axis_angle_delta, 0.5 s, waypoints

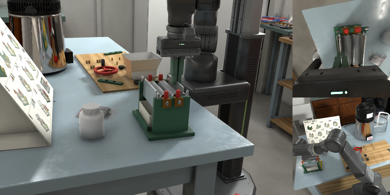R 412 448 965, 0 0 -100, 100 -10 0, 3. Base. Camera 823 1241 1256, -35 -86 -36, -93 37 3

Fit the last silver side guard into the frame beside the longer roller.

position: 0.0 0.1 -0.6; rotation: -0.01 -0.61 -0.79 0.1; gripper: 0.0
base: 0.0 0.0 0.0
